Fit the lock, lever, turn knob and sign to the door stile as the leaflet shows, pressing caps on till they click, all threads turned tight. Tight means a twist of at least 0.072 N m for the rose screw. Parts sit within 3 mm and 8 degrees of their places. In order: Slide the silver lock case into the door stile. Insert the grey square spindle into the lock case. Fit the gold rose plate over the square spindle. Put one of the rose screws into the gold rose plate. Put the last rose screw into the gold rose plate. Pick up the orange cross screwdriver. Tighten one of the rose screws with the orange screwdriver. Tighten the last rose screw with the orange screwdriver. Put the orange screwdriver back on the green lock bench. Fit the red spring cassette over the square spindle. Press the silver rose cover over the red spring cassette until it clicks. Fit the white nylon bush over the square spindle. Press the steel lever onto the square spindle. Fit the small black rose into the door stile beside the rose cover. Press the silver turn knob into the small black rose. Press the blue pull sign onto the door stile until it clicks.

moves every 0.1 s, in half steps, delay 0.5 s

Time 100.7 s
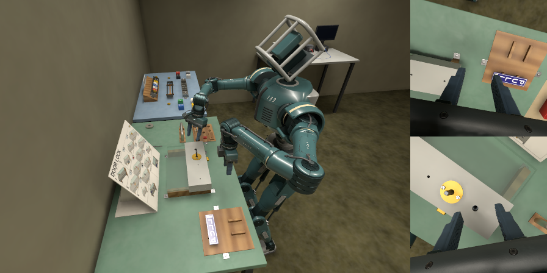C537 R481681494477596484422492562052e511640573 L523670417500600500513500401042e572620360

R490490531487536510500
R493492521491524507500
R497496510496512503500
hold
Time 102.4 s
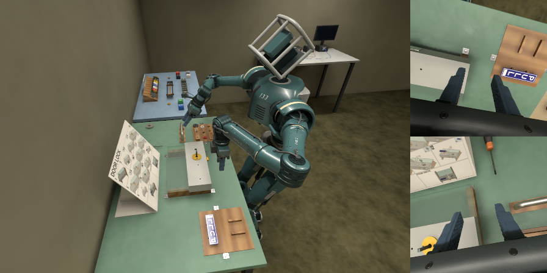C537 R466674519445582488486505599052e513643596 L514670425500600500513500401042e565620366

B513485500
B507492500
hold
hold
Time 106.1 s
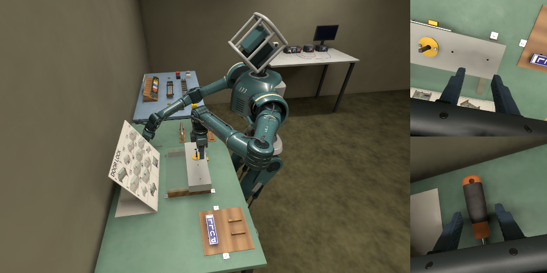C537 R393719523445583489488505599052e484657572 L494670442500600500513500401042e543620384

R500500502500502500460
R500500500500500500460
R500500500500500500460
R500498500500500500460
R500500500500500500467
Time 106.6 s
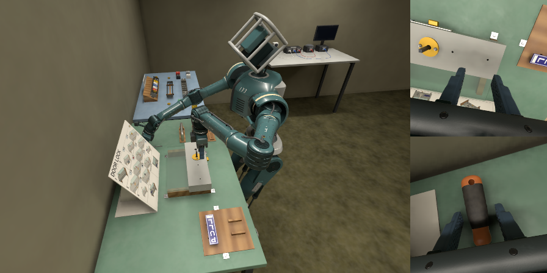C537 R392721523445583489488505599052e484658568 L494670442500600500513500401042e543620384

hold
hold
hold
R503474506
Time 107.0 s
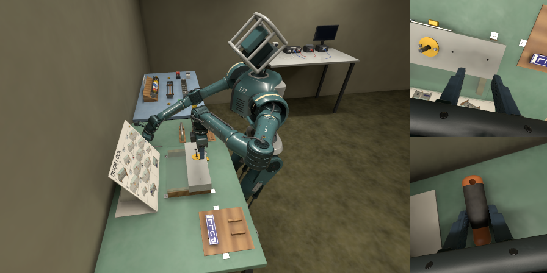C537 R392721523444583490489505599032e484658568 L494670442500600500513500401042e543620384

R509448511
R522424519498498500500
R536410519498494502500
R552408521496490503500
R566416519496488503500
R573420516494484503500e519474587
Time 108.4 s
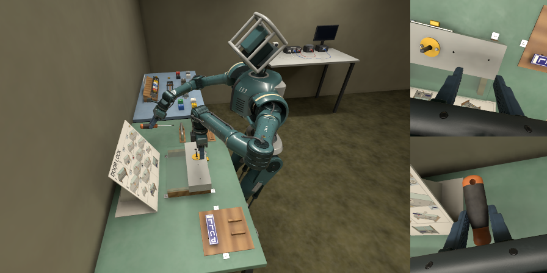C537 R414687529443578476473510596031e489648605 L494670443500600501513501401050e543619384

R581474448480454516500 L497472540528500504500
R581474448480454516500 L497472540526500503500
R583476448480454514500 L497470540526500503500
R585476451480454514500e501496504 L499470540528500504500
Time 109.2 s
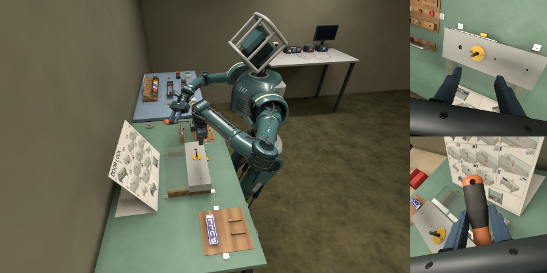C537 R454668509463552423417519552031e500649621 L493658460495592538512539409052e546620384

R567480466484464512500 L498476532522500503500
R552486475489472511500 L499482522516500502500
R535490482493482507500 L500488514510500501500
R517494492496490503500 L499494508506500501500
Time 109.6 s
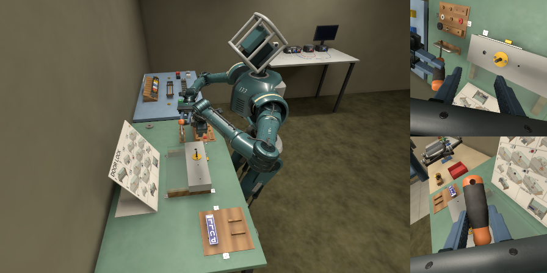C537 R472663499488537408403514518031e500649621 L492651468493582556510557418052e547621383

hold
hold
L500500500
L500500502
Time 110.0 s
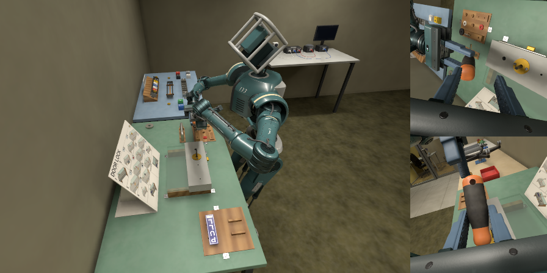C537 R487659491511526404401505490031e498655615 L492646475491573568509569428052e547622383

L498504512500502498500
L497508524e477494509
L496518534498502498500e470492510
L497528536
L498530534
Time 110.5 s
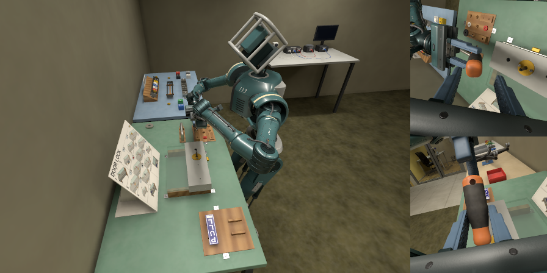C537 R489659490515524404401503485031e498657614 L491645476491571570509571430052e547622383

L496528528
L497522522
L498516514
L499508508
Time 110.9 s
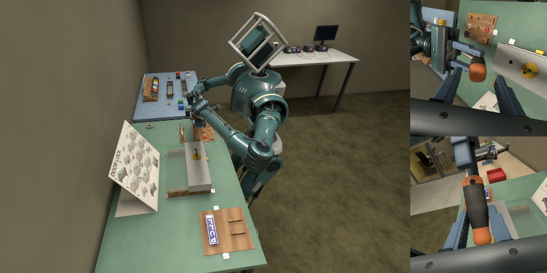C537 R489659490515525404401503485031e498657614 L491648481493571570509570430052e542621385

hold
hold
L500498498500500500460
L500498498500500500460
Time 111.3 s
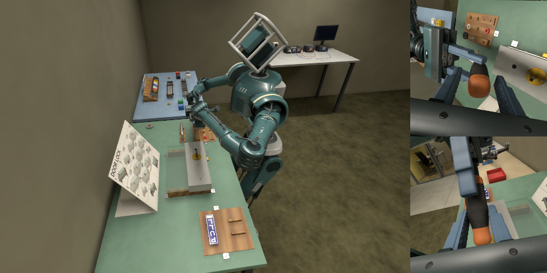C537 R489659490515525404401503486031e498657614 L490654487493571570509570429052e537623387

L500500500500500500460
L500500500500500500460
L500500500500500500465
hold
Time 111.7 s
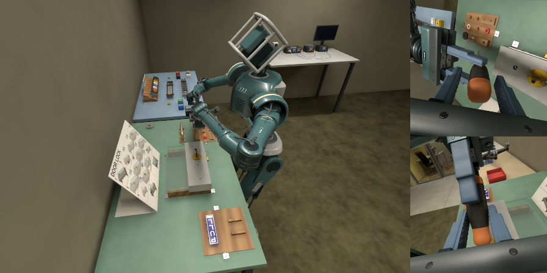C537 R489659490515525404401503485031e498657614 L490655488493571570509570429052e536623387

hold
hold
R500502498500500500525
hold
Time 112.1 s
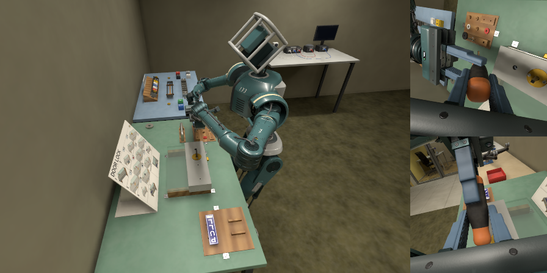C537 R489659490515524404401503485031e498657614 L490655488493571570509570429029e536623387

hold
R500500500
hold
hold
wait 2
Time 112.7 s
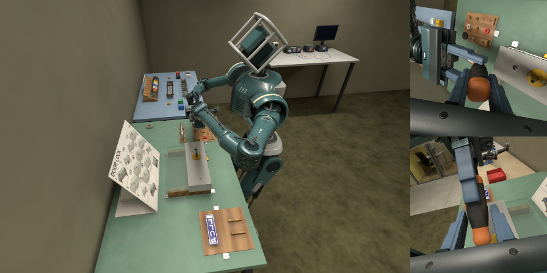C537 R489659490515524404401503485041e498657614 L490655488493571570509570429028e536623387

R497494522
R494490546502500502500
R493488568503494508500
R498488578504488517500
R509496568504478533500
R522506549506468545500
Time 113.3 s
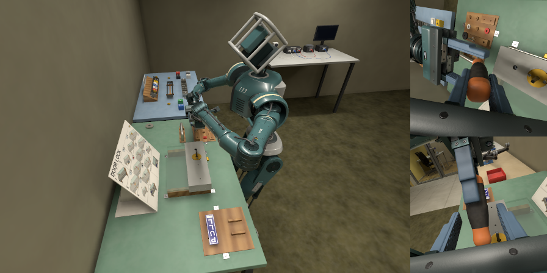C537 R489659490515524404401503485056e498657614 L490655488493571570509570429028e536623387

R528514534510464550500 L498502498494502499500
R527516526509464552500 L497502496486502500500
R525520521509464552500 L495502493476500501500
R526520520510466550500 L495502493470500500500
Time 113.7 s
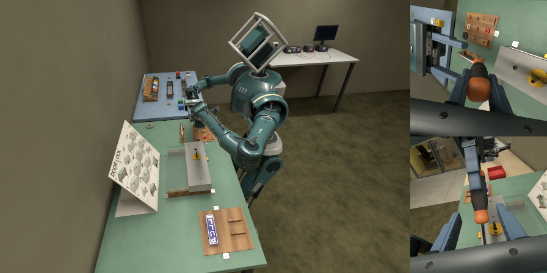C537 R488656503517527405402497482056e505654624 L490655488493571570509570429028e536623387

R524522515508466549500 L495502491470502498500
R523526511508464549500 L493502491470504498500
R522528505510464550500 L493502491470504498500
R518532500510466550540 L495500491468502498500e466464532
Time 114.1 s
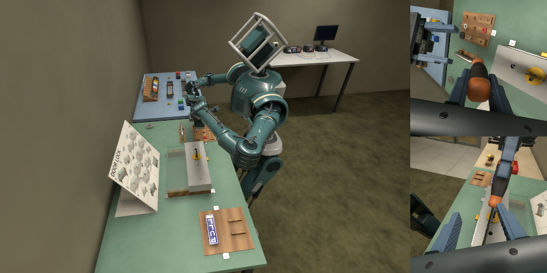C537 R493658511527539412414470460056e507652626 L490655488494574567509568427028e534622388

R517536496507466551540 L495500491468502498500e470458532
R515540492508466549540 L493500491470502498500e469464536
R512544485510466550540 L493500491470502498500
R509546479510468550536 L495500491470504498500
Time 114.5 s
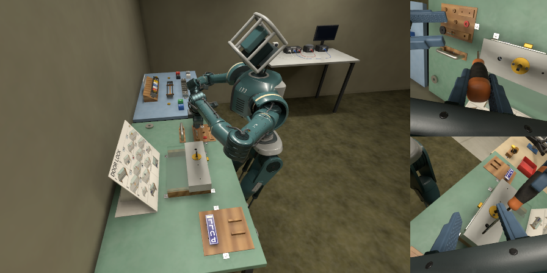C537 R499663515531558425449443435056e505651625 L489655486495588547508548412028e526616394

R509544477506470545500 L495502491472504498500
R507538481505474539500 L495504491476502499500
R504528484504480529500 L497508496484502498500
R503518490503486521500 L498512498492502499500
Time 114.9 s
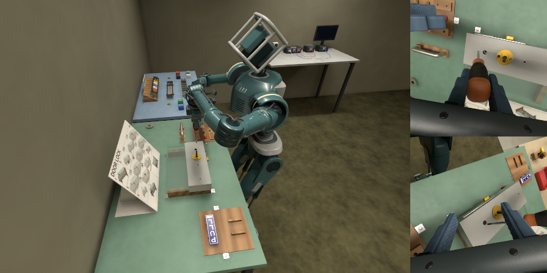C537 R503671515524574437492437423074e500651620 L487656484498597525506525403028e519608401

R503510494503494510500 L500510498496502499500
hold
R500500500
hold
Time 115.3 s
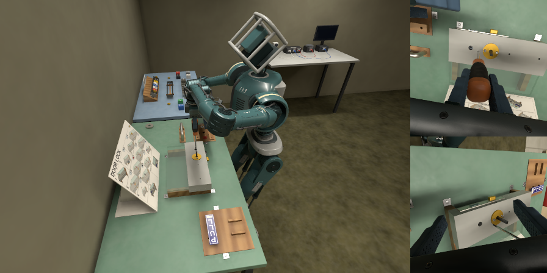C537 R505681510511583446531445422110e495654612 L486656482499600504504504400028e513603409

L500498502500498500500
L502500498500490500500
L503504494500482500500
L503504492500478500500
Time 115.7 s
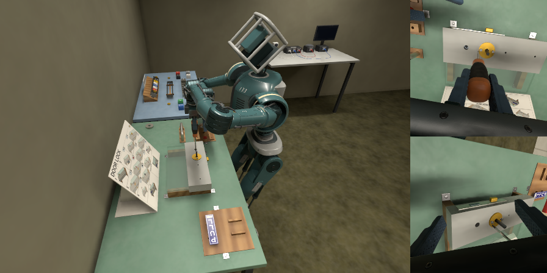C537 R505684509506585448541451423110e494655609 L486658482500600500503500400028e512603411

L503504492500478500500
hold
L500502498500496500500
L500508500
L500514500500508500500
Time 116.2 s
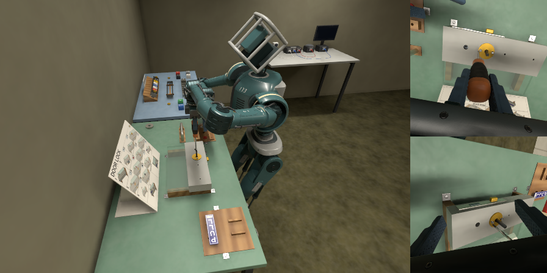C537 R505683509506585448541450423110e494655609 L486658481500600500510500401028e512603410

L500510500500548500500
L500506498502592500500e501514496
Re496490501 L501504496502612500500
L500504500500616500500
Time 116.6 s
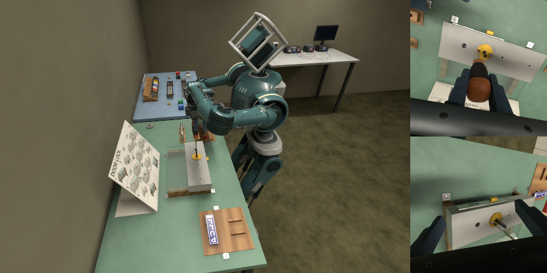C537 R505683509506585448540450423110e494655609 L487659480500600500520500402028e513603409

L500504502498616500500
L500504500500616500500e496518499
L500504498500618500500
L500504500500618500500
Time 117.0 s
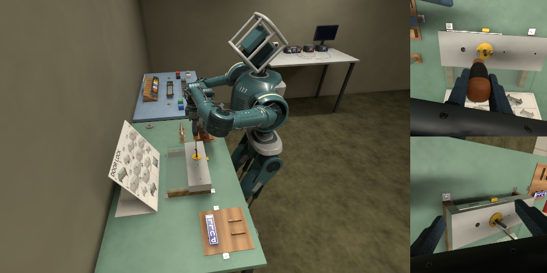C537 R505684509506585448540450423110e494655609 L487660480500600500485500401028e513605409

L500504502498616500500e494514503
L500504502498616500500
L496504499500618498500
L496504499500618498500e498512498
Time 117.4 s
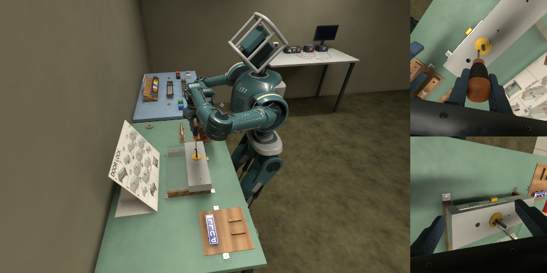C537 R505683509506585448540450423110e493653609 L487660480500600500422500438028e512608408

L498506500500616500500
L502506500500616502500
L502506500500618502500
L498506500500618500500e498514500
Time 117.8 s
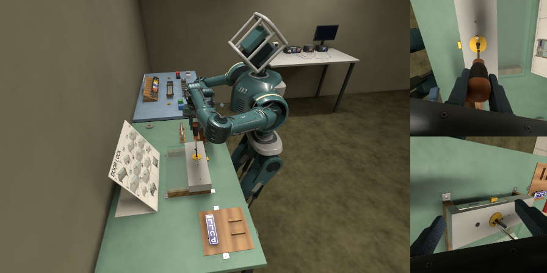C537 R505683509506585448540450423110e493653609 L487660480500600500402500520028e511612409

L498506500500616500500
L498506500500616500500
L500506500500616502500e498512502
L500506500500608502500
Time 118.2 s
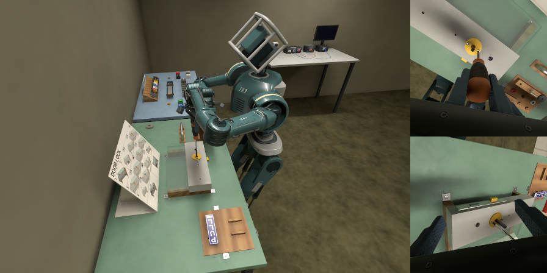C537 R505683509506585448540450423110e493653609 L487660480500600500462500592028e510614409

L498506500500570500500
L498506500500526500500
hold
hold
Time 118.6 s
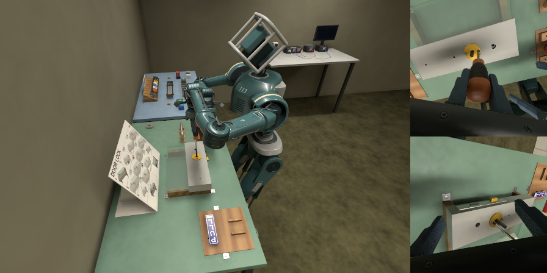C537 R505683509506585448540450423110e493653609 L487661480501600500546500589028e509618409

L498498500
L498492502500492500500
L500490502500452502500
L500494502500408502500e505482495
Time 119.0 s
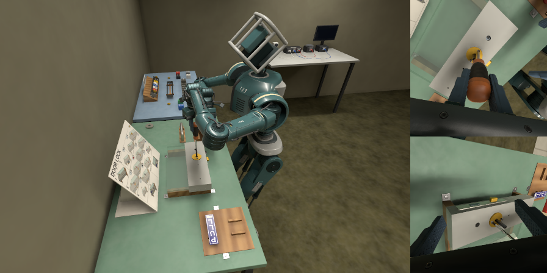C537 R505683509506585448540450423110e493653609 L487661480501600500584499554028e509619409

L501500496502388500500
L500500498502384500500
L500500500500382500500
L500498500500384500500e504482499
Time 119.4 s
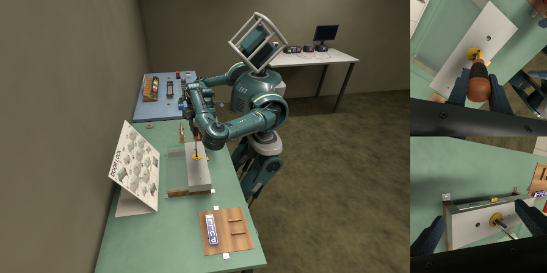C537 R505684509506585448540450423110e493653609 L487660480501600500584499554028e509618409

L500498502500384500500
L500500502500382500500
L500500498502382500500e506484497
L503500496502384500500
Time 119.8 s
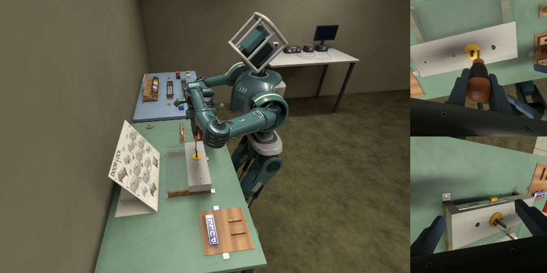C537 R505683509506585448540450423110e493653609 L487659480500600501521499598028e510616409

L502500498502384500500
L502500502500384500500e504482499
L498500502500384498500
L498498500500382498500
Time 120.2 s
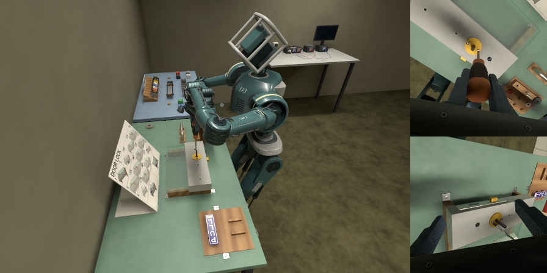C537 R505683509506585448540450423110e493653609 L486659480500600500438500578028e510613409

L500500500500382500500e506482499
L502500502500384502500
L502498498502384500500
L502498500502382500500e508480497
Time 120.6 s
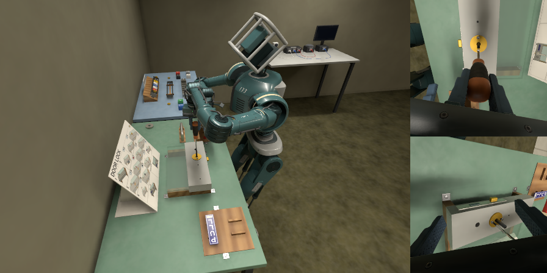C537 R505683509506585448540450423110e493653609 L487659480500600500400500502028e512609408

L502500502500384500500
L500500502500384500500
L500500500502382500500e508480503
L500500498502390500500
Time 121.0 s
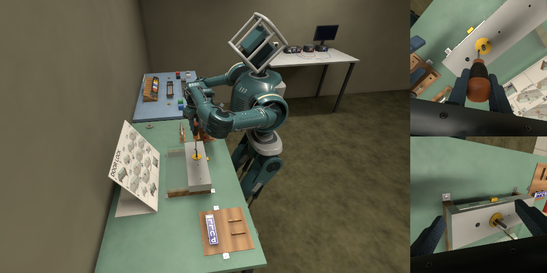C537 R505684509506585448540450423110e493653609 L487659480500600500435500424028e512605409

L500500500500432500500
L500500500500476500500
hold
hold
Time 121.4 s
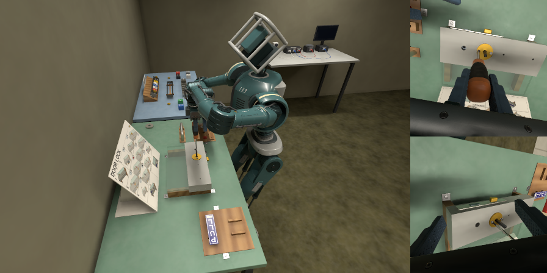C537 R505683509506585448540450423110e493653609 L487659480500600500517500402028e513602409

L500506500
L500512498500508500500
L500510498500548500500
L500506498500594500500e496516497
